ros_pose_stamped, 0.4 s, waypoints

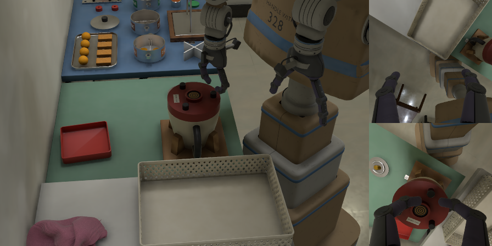R 285 -113 210, 0 0 -100, 14 99 0, 30, tips 0 -25 129, 0 22 129. L 332 224 381, 0 0 -100, 0 -100 0, 126, tips 0 75 146, 0 -74 147. Base. Camera 1102 774 1103, -47 -59 -65, -78 63 0
right_pose: {position: {x: 0.2852, y: -0.1128, z: 0.2097}, orientation: {x: -0.068, y: -0.998, z: 0.001, w: 0.002}}
right_gripper: {position: 0.0303}
right_thumb: {thumb_x: 0.0000, thumb_y: -0.0245, thumb_z: 0.1289}
right_index: {index_x: 0.0000, index_y: 0.0223, index_z: 0.1289}
left_pose: {position: {x: 0.3317, y: 0.2236, z: 0.3810}, orientation: {x: -1.000, y: 0.000, z: 0.001, w: 0.000}}
left_gripper: {position: 0.1261}
left_thumb: {thumb_x: 0.0000, thumb_y: 0.0745, thumb_z: 0.1460}
left_index: {index_x: 0.0000, index_y: -0.0740, index_z: 0.1466}
base: {forward: 0.0000, left: 0.0000, turn_left: 0.000}

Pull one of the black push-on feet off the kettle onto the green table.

right_pose: {position: {x: 0.2839, y: -0.1121, z: 0.1766}, orientation: {x: -0.068, y: -0.998, z: -0.001, w: 0.001}}
right_gripper: {position: 0.0362}
right_thumb: {thumb_x: 0.0000, thumb_y: -0.0266, thumb_z: 0.1299}
right_index: {index_x: 0.0000, index_y: 0.0263, index_z: 0.1308}
left_pose: {position: {x: 0.3317, y: 0.2232, z: 0.3810}, orientation: {x: -1.000, y: 0.000, z: 0.001, w: 0.001}}
base: {forward: 0.0001, left: -0.0001, turn_left: 0.000}
